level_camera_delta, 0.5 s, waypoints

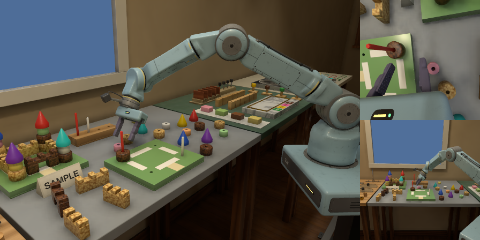R -198 359 902, -33 81 -49, -82 0 57, 56. Camera 439, 0 33 95, 100 -1 0

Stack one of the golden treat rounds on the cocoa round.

R491505626508528491500
